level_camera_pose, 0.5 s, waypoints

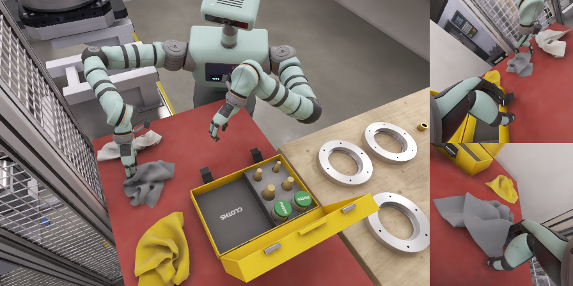R -262 780 450, 0 100 0, 12 0 -99, 36, tips 12 15 105, 17 63 106, 3 64 105. L 34 640 512, 0 100 0, 64 0 77, 29, tips 13 -18 105, 18 -61 105, 3 -60 105. Base. Camera 792, 2 81 59, 100 -3 0
R435695363500600500512500401036t500500500i500500500m500500500 L508660378500600500564500577029t500500500i500500500m500500500 B500500500

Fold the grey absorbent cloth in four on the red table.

R435695363500600500512500401032t500504499i500497499m500497500 L508660378500600500564500577030
